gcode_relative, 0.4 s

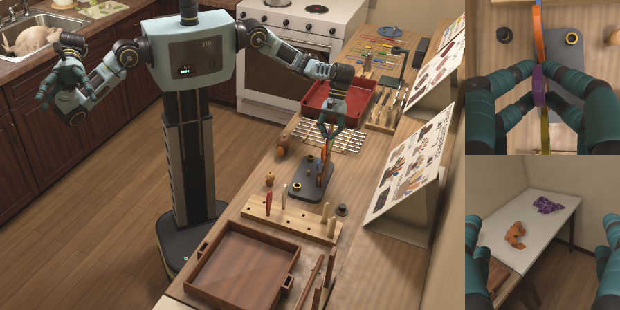R 436 -450 550, 95 -19 -24, -23 -97 -12, 112, tips 19 -66 131, 19 66 131, -19 66 131, -19 -66 131. L 454 371 224, 34 -32 -88, -74 -67 -4, 3, tips 18 6 130, 19 -14 130, -19 -10 130, -19 9 130. Base. Camera 1558 -401 1168, -74 27 -62, 35 94 -1

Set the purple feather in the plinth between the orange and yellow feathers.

T2 G91 G1 X0.5 Y0.7 Z-10.5 A0.0 B0.0 C0.0 S0.0
